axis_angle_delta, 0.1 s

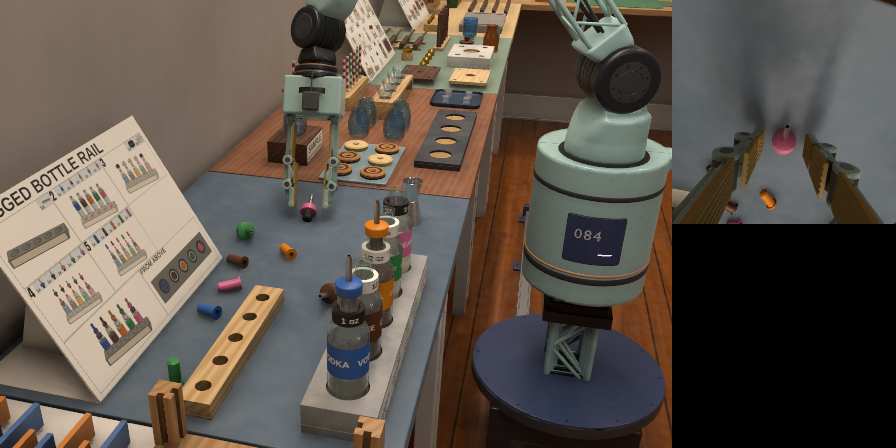R 377 -588 44, 42 6 -91, -13 99 0, 56. Base. Camera 1703 -175 665, -87 -23 -44, -26 97 0

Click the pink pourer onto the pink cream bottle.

position: 0.6 0.1 -1.3; rotation: -0.83 -0.35 -0.44 0.4
base: 0.0 0.0 0.0
